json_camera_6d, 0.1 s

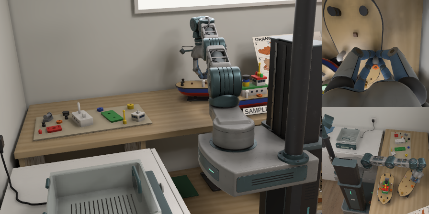R 219 -162 1831, 12 95 30, 80 -27 54, 10, tips 0 -14 157, 14 0 157, 0 15 157, -15 0 157. Base. Camera 557, -4 -94 -32
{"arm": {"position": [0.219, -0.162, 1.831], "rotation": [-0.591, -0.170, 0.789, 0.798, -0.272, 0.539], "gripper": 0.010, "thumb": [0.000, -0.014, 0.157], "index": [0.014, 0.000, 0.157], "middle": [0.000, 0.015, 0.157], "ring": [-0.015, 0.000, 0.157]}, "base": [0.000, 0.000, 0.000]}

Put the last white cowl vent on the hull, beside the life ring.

{"arm": {"position": [0.219, -0.161, 1.831], "rotation": [-0.606, -0.176, 0.775, 0.788, -0.260, 0.558], "gripper": 0.000, "thumb": [0.000, -0.006, 0.154], "index": [0.002, 0.001, 0.150], "middle": [-0.001, 0.002, 0.150], "ring": [-0.005, 0.001, 0.152]}, "base": [0.000, 0.000, 0.000]}
